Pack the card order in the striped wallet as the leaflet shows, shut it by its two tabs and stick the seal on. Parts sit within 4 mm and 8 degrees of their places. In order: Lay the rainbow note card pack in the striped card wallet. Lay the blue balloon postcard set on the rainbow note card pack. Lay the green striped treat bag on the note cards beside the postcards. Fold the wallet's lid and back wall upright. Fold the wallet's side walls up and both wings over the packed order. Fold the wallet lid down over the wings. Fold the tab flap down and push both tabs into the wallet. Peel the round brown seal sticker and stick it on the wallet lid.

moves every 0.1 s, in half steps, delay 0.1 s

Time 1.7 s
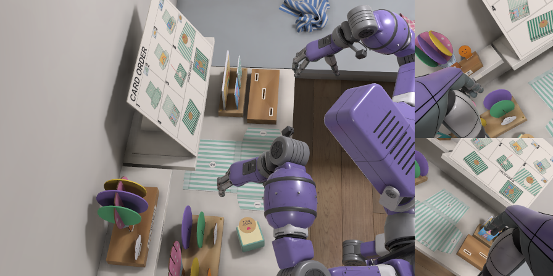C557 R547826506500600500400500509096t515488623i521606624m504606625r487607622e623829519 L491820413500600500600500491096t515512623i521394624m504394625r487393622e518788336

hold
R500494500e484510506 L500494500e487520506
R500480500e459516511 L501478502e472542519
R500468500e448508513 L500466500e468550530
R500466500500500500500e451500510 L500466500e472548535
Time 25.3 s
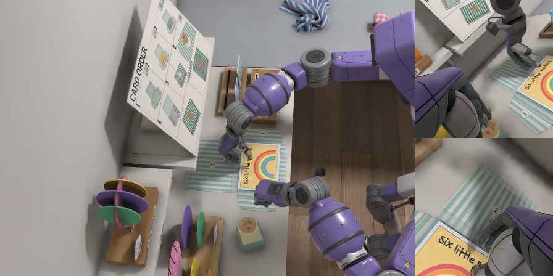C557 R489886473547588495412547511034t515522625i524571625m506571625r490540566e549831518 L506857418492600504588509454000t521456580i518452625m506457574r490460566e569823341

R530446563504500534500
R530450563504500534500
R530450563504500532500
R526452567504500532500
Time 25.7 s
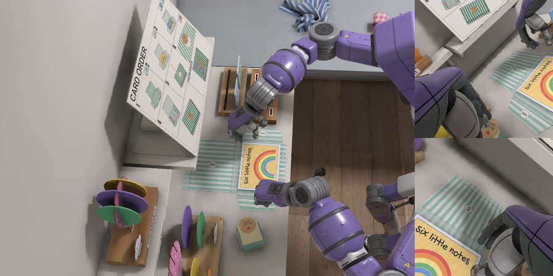C557 R494874487523597498404523512034t515522625i524571625m506571625r490540566e557828541 L506857418492600504588509454000t521456580i518452625m506457574r490460566e569823341

R521454572504500532500
R504466582503500528500e563490569
R487478592503500522500e559492557
R476488598502500518500e554498546
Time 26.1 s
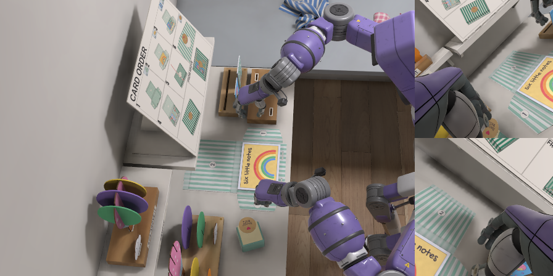C557 R497865503500600500401500513034t515522625i524571625m506571625r490540566e570825557 L506857418492600504588509454000t521456580i518452625m506457574r490460566e569823341

R470494598502500516500e549500538
R469496592502500514500e540498529
R470496586501500510500
R474504568500500498500
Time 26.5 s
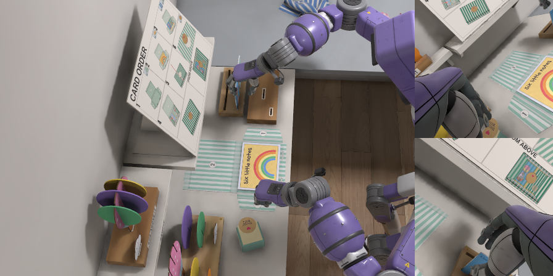C557 R491863523488599502402488513034t515522625i524571625m506571625r490540566e581825566 L506857418492600504588509454000t521456580i518452625m506457574r490460566e569823341

R479514543498500486500
R484518520497500478500
R491520505497500476500
R494516499498500480500
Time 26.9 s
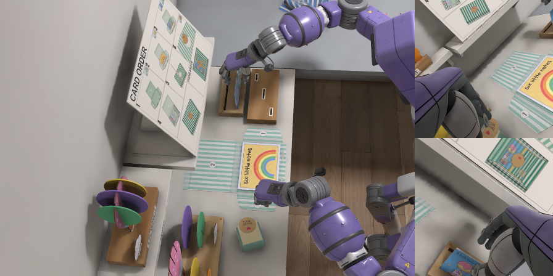C557 R486865534495600500401495513034t515522625i524571625m506571625r490540566e580825565 L506857418492600504588509454000t521456580i518452625m506457574r490460566e569823341

R496510499499500488500
R498504500499500494500
hold
hold
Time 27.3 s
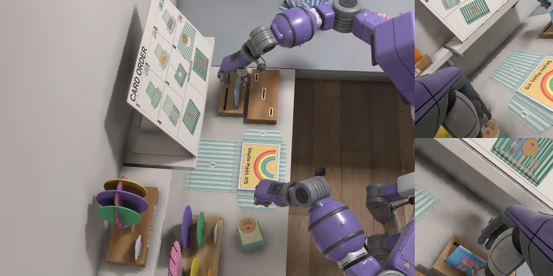C557 R486867534506600499401506512034t515522625i524571625m506571625r490540566e576824562 L506857418492600504588509454000t521456580i518452625m506457574r490460566e569823341

hold
R499498490 L497510506502502502500
R497498474 L494524517502504504500
R494494448 L488546532505506509500
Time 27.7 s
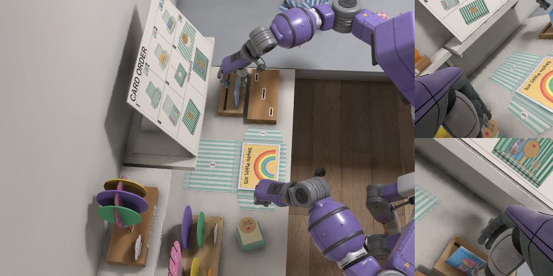C557 R485867532506600499401506512034t515522625i524571625m506571625r490540566e575824561 L505859420491599505588510453000t521456580i518452625m506457574r490460566e568825341

R491492427 L483566544510508515500
R489492411500500498500e459492463 L480578553512510517500e486540518
R492500400500500496500e456494455 L477584557512512519500
R498518403499500492500e456502451 L477584557510514519500
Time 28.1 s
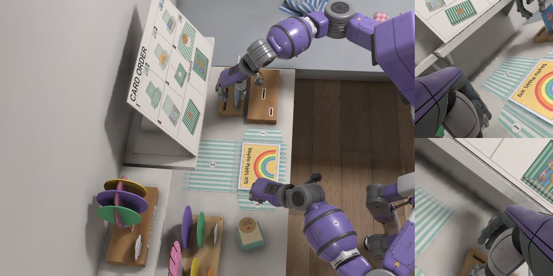C557 R484866513507600499401507513034t515522625i523571625m506571625r490540566e566824554 L500875431480597514582524448000t521456580i518452625m506457574r490460566e565833345

R503536407498500486500e457508447 L479584555510512519500
R507546410498500482500 L484576546510510515500
R509548410498500482500 L486562536507508511500
R511550412498500482500 L492546519505504507500
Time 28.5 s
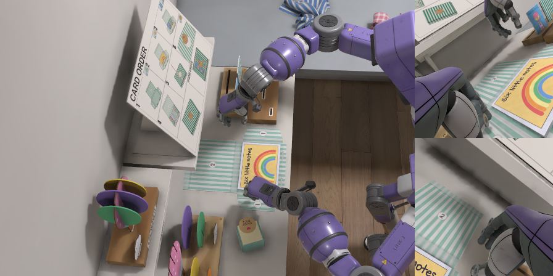C557 R485873496517598498402517512034t515522625i524571625m506571625r490540566e559825545 L497889441472594521575535444000t521456580i518452625m506457574r490460566e563843350

R511550410498500482500 L499538506
R510546416498500482500 L500526498
R509544426498500484500 L500518498
R506540449499500490500
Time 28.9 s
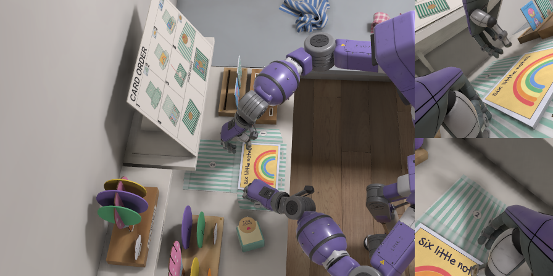C557 R488884477531595496406531512034t515522625i524571625m506571625r490540566e552830530 L496896442470593523573538444000t521456580i518453624m506457574r490460566e564849352

R502536469499500494500
R499534488e498508486
R500532496 Li499499500
R504520500
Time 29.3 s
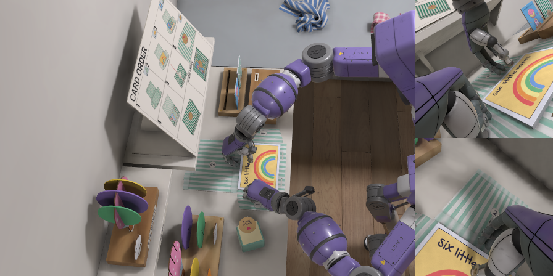C557 R488891472534594496407535512034t515522625i523571625m506571625r490540566e550833522 L496896442470592523573538444000t521456580i518453624m506457574r490460566e564849352

R506510499
R506502499 Li500501500
R506502499 Li499500500
R508500499 Li500501500
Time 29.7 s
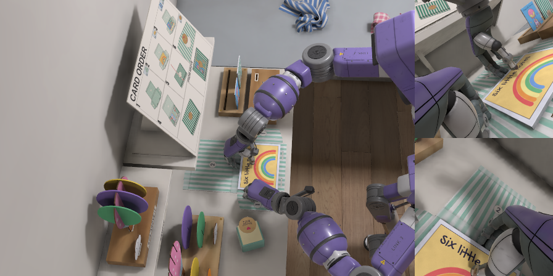C557 R490893471534594496407534512034t515522625i523571625m506571625r490540566e551835523 L496896442470592523573538444000t521456580i517452624m506457574r490460566e564849352

R506500499 L500510498i500499500
hold
R500500500
R496494500 Li499498501
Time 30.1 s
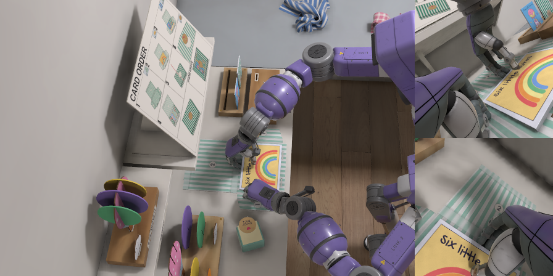C557 R491893471534594496407534512034t515522625i523571625m506571625r490540566e551835524 L496896442470592523573538444000t521456580i517452624m506457574r490460566e564849352

R492484503 Li499497501
R495464505 Li499498501
R501446512500500504500 Li500499500
R513438537502500514500 L498510496
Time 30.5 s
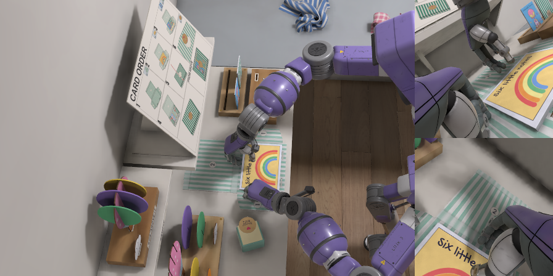C557 R490887472534594496407534512034t515522625i523571625m506571625r490540566e551833524 L496896442470592523573538444000t521456580i517452625m506457574r490460566e564849352

R522438562503500522500 L497508492i499500500
R528440577503500526500e544472597 L497508488i499497501
R528442579503500528500 L496508486i499498500
R526444583503500528500 L496508484i500502499
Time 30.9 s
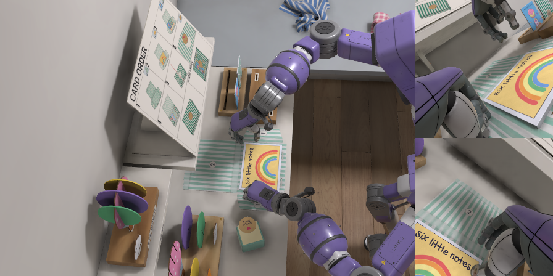C557 R494874486517599498402517513034t515522625i523571625m506571625r490540566e557828540 L496896441470592523573538444000t521456580i517450625m506457574r490460566e564848352

R519448586503500526500 L498506486
R505460592503500522500 L499506488i500502499
R490474596502500520500e559490557 L499506490
R476488598502500516500e552490546 L499502494
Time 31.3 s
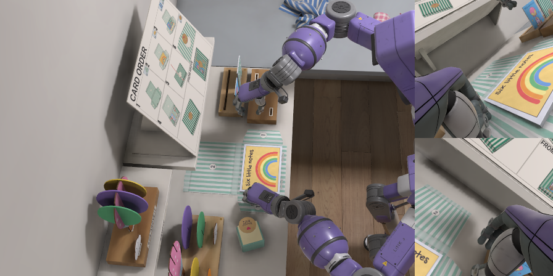C557 R496864508496600500401496513034t515522625i523571625m506571625r490540566e573824560 L495896439470592523573538444000t521456580i517453624m506457574r490460566e565848350

R470492596502500516500 L500496496i500501500
R469496594502500514500 L500486498
R469496590501500512500 L500472498i500499500
R472506570500500500500 L505460491498498496500i500498501
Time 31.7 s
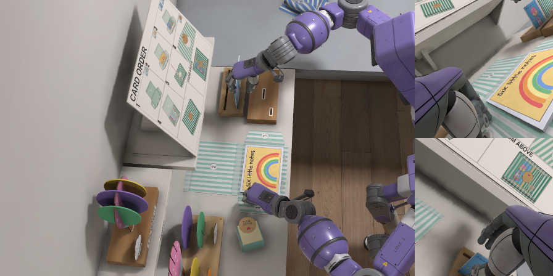C557 R490862526487599501402487513034t515522625i523571625m506571625r490540566e581824566 L495894439470593523574538444000t521456580i518454624m506457574r490460566e565847350

R479514543498500486500 L508448481495494493500
R484518520497500478500 L514432466492492487500i500498501e501444478
R489520507499500476500 L523418457490490483500e507432473
R494516501500500480500 L528412450488488481500
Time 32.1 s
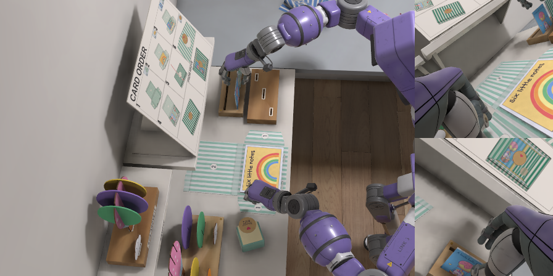C557 R486866534497600500401497513034t515522625i523571625m506571625r490540566e580824566 L498881433475595518579530446000t521456580i518453624m506457574r490460566e565839346

R498510498498500486500 L528410448488486481500
L526414452488488481500
L523424459490490483500
L516444468492492487500
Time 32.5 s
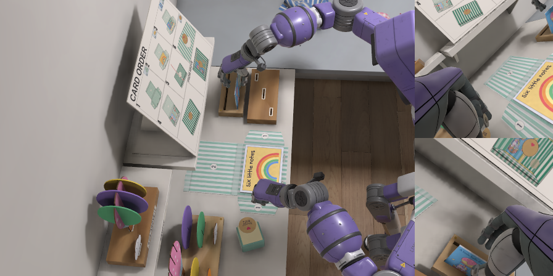C557 R486867534506600499401506512034t515522625i523571625m506571625r490540566e576823562 L505861421488599507587514452000t521456580i518452624m506457574r490460566e569825341

L509464479495494491500
R498502500 L505484489
hold
R500500500 L500500500
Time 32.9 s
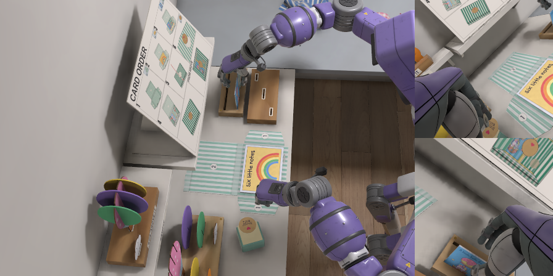C557 R486867534506600499401506513034t515522625i523571625m506571625r490540566e576823562 L507856418492600504589509455000t521456580i518452624m506457574r490460566e569822340

hold
R500500500t500504500i500498500m500497500
R500506500t500507500i500495500m500495500
R500512500m500495500
R502520500t500506500i500495500m500495500
R502522500t500505500i500495500m500495500
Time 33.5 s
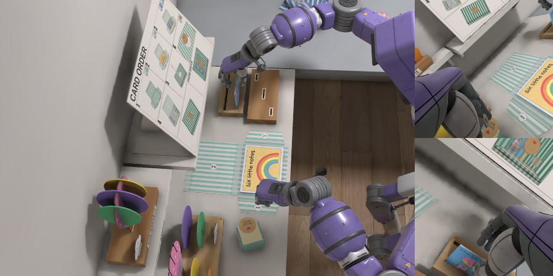C557 R486869534506600499401506513024t515528625i523567625m506567625r490540566e576824562 L507856418492600504589509454000t521456580i518452624m506457574r490460566e569822340

R500520500t500506500i500495500m500495500
R500514500t500506500i500495500m500495500
R500508500t500506500i500495500m500495500
Rt500506500i500495500m500495500
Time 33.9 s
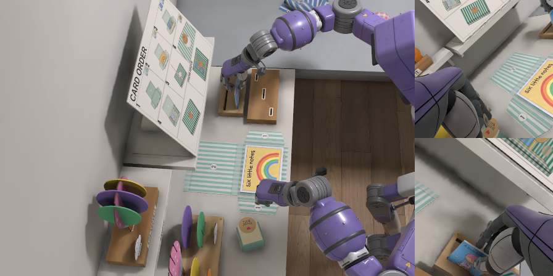C557 R486873534506600499401506513010t515535625i524561625m506560626r490540566e576826562 L506856418492600504589509454000t521456580i518452624m506457574r490460566e569822340

Rt500506500i500495500m500494500
Rt500505500i500495500m500494500
Rt500502499i500494500m500494500
Rt500504499i500498500m500498499
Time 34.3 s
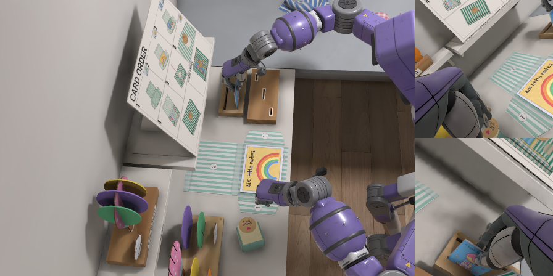C557 R486873534506600499401506513000t515539626i524555626m506555626r490540566e576826562 L507856418492600504589509454000t521456580i518452624m506457574r490460566e569822340

Rt501510496i499497498m500497497r500500499
Rt501517493i499496497m500495496r500500497
R500498500t502519493i498494497m499492496
R500486500i498493497r500500497
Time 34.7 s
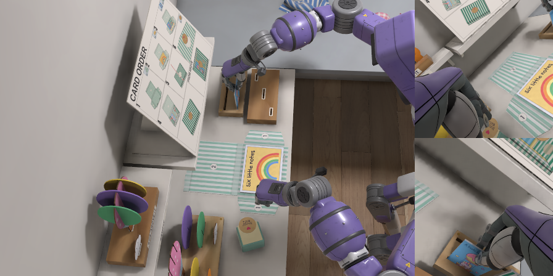C557 R486873534506600499401506513000t515541624i524554625m507554625r490540564e576826562 L507856418492600504589509454000t521456580i518452624m506457574r490460566e569822340

R502472500t502517494r500500497
R501456496t502516494
R500448486r500500497
R494460452e476478483
